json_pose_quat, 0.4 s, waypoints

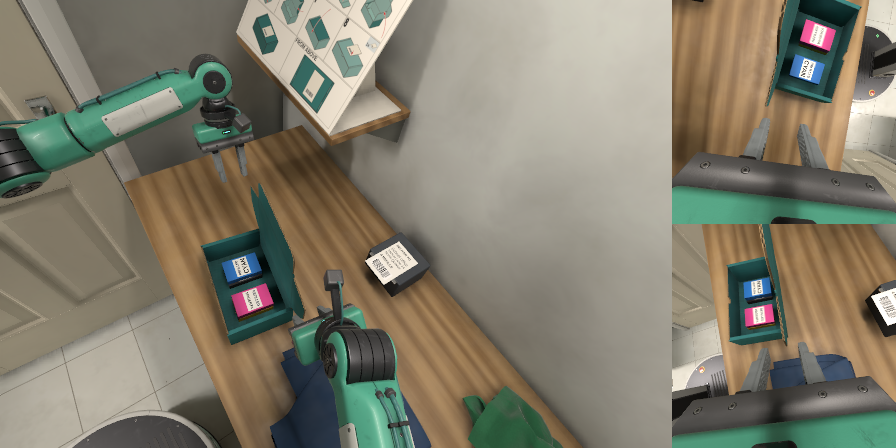R 589 -19 201, 13 58 -80, 97 -23 -1, 38. L 645 354 213, -7 -31 -95, -99 12 3, 38. Base. Camera 427 -171 803, 45 39 -81, 77 -62 13
{"right": {"position": [0.589, -0.019, 0.201], "rotation": [0.201, -0.745, -0.588, -0.242], "gripper": 0.038}, "left": {"position": [0.645, 0.354, 0.213], "rotation": [0.128, 0.656, -0.737, 0.094], "gripper": 0.038}, "base": [0.000, 0.000, 0.000]}

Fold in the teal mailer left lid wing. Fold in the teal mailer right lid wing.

{"right": {"position": [0.589, -0.020, 0.201], "rotation": [0.201, -0.745, -0.588, -0.243]}, "left": {"position": [0.672, 0.329, 0.232], "rotation": [0.123, 0.617, -0.773, 0.085]}}
